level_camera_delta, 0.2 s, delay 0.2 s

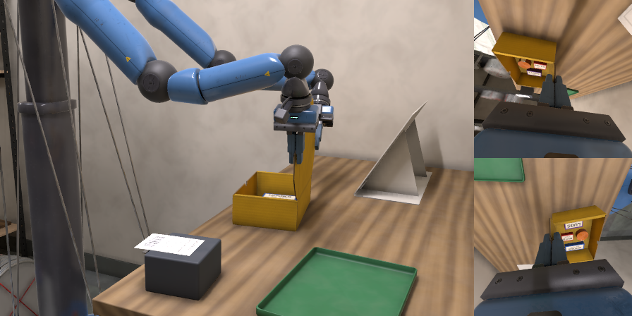R 141 256 1112, 6 98 20, -96 0 28, 6. L 234 290 1430, -16 81 -57, 96 -1 -28, 6. Base. Camera 454, 0 23 97, 100 -1 0

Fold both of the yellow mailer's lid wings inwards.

R490499504500527500494 L486500502500473500494 B500500500
